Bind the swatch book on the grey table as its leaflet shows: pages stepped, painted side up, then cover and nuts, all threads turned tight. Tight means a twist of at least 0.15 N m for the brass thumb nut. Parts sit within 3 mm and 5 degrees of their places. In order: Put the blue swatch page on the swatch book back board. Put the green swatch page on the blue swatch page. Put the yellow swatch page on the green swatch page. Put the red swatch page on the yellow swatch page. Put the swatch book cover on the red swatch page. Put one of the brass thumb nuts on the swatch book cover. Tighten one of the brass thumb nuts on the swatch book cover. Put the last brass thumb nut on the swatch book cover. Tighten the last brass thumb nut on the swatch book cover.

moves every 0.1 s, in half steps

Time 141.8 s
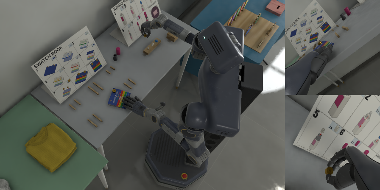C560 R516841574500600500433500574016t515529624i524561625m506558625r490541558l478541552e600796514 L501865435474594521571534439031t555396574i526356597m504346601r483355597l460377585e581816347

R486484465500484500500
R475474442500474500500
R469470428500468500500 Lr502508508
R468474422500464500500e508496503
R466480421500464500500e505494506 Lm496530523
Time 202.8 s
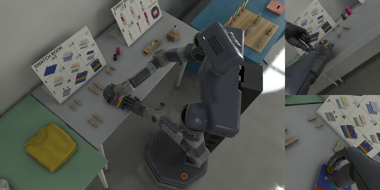C560 R460847444499600500414499551015t508533624i526563625m506562625r490543556l478541551e537798488 L500865434474594522572534440030t555396574i527356597m504346601r482355596l460377585e581816347

Rt500497500i499504500m500504500 Li500499499
Rt503493500i499506500m500507500r500498504l500500502 Li500499498r500503502
Rt504494501m500505501r500499504l500499503 Li500501500r500503503
Rt505496501i499501500m500502501r500498507 Li500500499
Rl501498505 Li500501500r500503504
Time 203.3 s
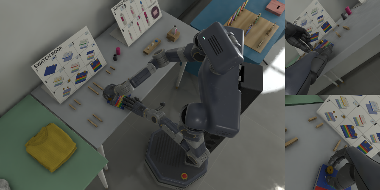C560 R460847444499600500414499552029t512526624i524570625m506569625r490541560l478541554e537798488 L500866434474594522572534440030t555396574i527357597m504346601r482356595l460377585e581816347

Rt502500500r500500503l500499503 Li500499499r500503504
Rr500500502l500500503 Lm500529523r501503505
Rt501500500r500500502l500500502 Li500499498
hold
Rr500500502 Lr500504505
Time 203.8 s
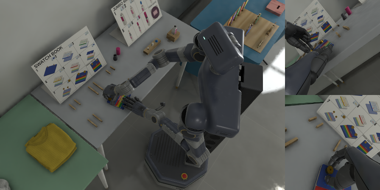C560 R460847444499600500414499551028t515525624i524568625m506568626r490541565l478539558e537798488 L500866434474594522572534440030t555396574i527357597m504346601r482355596l460377585e581816347

Rt500498500i500502500m500502500l501500501 Lr500504505
R500494500t500493500i500507500m500507500
R500486500 Lr500504506
R499472502 L509528492m500528523
R499458502 L509514492i501499498
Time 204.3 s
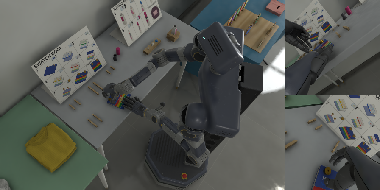C560 R460843444499600500414499551041t515519624i524575625m506575626r490541566l479539559e537798488 L501865434474594521572533440030t555396574i526357598m505347602r482355598l460377585e581816347

R500440500 L508494493i501499497r501507507
R503426500e478474509 L508472493r500503503
R503416500e474468508 L509450494m500525518
R503412500e472468504 L509436494i500497497m500520513r499496495
R504440498 L507450498m500511506r500496495
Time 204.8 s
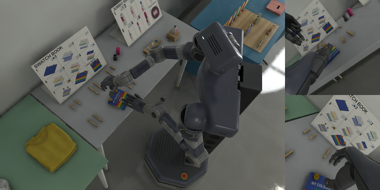C560 R460822444499600500414499551042t515519624i524575625m506575626r490541566l479539559e531791490 L502853433480597516575526439016t555396574i527356597m505374624r482358600l460377585e580816347

R501476498 Lm500484489
L500496500m500479485r500498498
Lm500481486
Li500501500m500490491
Lm500492492
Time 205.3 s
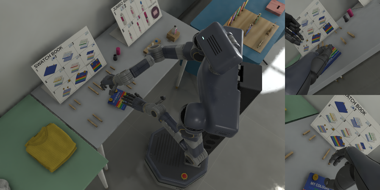C560 R460821444500600500414500551042t515519624i524575625m506575626r490541566l479539559e530790490 L502852433481597516575525439027t555396574i527356596m505352607r482355597l460377585e579817347

R503500500 Li500501501
R506500499
hold
hold
hold
R513486522494502508500 L493482482506494502500
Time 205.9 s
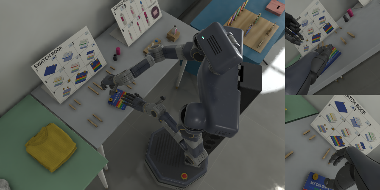C560 R460821444500600500414500551042t515519624i524575625m506575626r490541566l479539559e530790490 L502852433481597516575525439029t555396574i527357597m505347602r482355597l460377585e579817347

R523472547487504518500 L486464462515486503500
R533462564484504525500e576530558 L480454446520482503500
R535458570481502529500e592534557 L473450435523480502500
R536458573480502530500e604538547 L469448428525478503500
R536460573479504529500e611540532 L466452425526478502500
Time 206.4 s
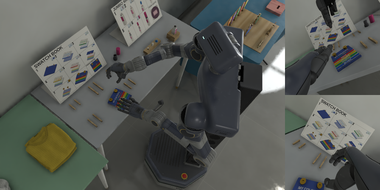C560 R467811460476596485417488555042t515519624i524575625m506575626r490541566l479539559e552799504 L495839419475592530583536458029t555396574i527357597m505347602r482355597l460377585e590812344

R534458572479504529500e613538516 L465454422526478502500
R534460572480504527500e614536500 L465454422527478500500
R536460573480504527500e612532486 L467454424528478499500
R536460573479504529500e606530474 L467454424528480499500
R536458573479504529500e596524467 L467458424527480497500
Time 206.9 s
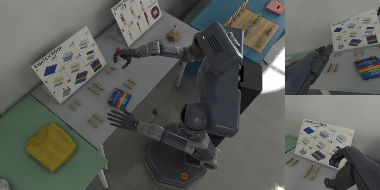C560 R476800479451581469424478561042t515519624i524575625m506575626r490541566l479539559e582809502 L484826398468582547589543486029t555396574i527357597m505347602r482355597l460377585e594808339

R534458572480504527500 L465456422527480497500
R531462570481502526500 L465458422528482496500
R528466563482502524500 L465458422529482494500
R525472553485502521500e546498484 L465456422529482494500e481512509
R519480539488502516500e533496492 L466458425529484494500
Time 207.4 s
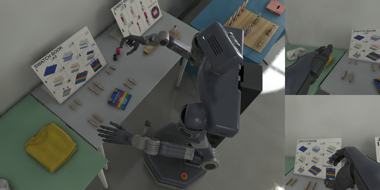C560 R483789496433561458432471567042t515519624i524575625m506575626r490541566l479539559e600811495 L474814378462569561591539512029t555396574i527357597m505347602r482355597l460377585e592810339

R512490521 L470462433526486495500
L474466441524488495500
R501498498500500500500 L478474452520490497500
L484482464514492498500
L493488480
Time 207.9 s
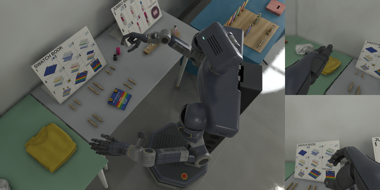C560 R484788499431558457433471568042t515519624i524575625m506575626r490541566l479539559e602810494 L467805364458557571591530529029t555396574i527357597m505347602r482355597l460377585e582816347

hold
L503500500500500500500
L503500500
hold
hold
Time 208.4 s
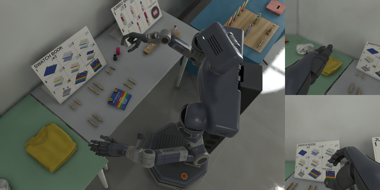C560 R484787499431558457433471568042t515519624i524575625m506575626r490541566l479539559e602810494 L466805363458557571591530529029t555396574i527357597m505347602r482355597l460377585e581816348

hold
hold
hold
hold
hold
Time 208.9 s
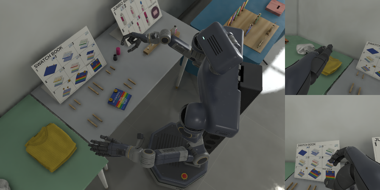C560 R484788499431558457433471568042t515519624i524575625m506575626r490541566l479539559e602810494 L466805363458557571591530529029t555396574i527357597m505347602r482355597l460377585e581816348

done
